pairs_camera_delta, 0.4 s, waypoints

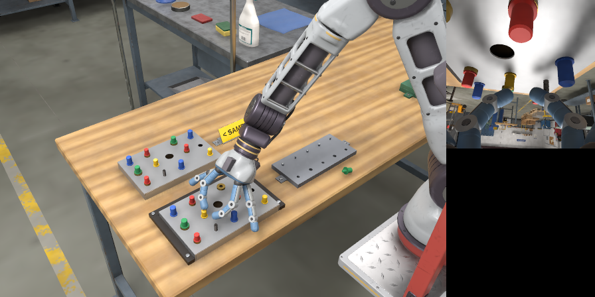R -19 142 968, -46 87 19, 73 48 -49, 126, tips 18 -99 131, 18 103 128, -18 18 147, -18 -17 145. Camera 757, -2 -78 -62

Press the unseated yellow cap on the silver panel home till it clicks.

position x=+1 y=-2 z=-2 rotation rx=+0.3 ry=+0.0 rz=-0.3 thumb thumb_x=+0 thumb_y=+2 thumb_z=+2 index index_x=+0 index_y=+0 index_z=+0 middle middle_x=+0 middle_y=+0 middle_z=+0 ring ring_x=+0 ring_y=+3 ring_z=+1
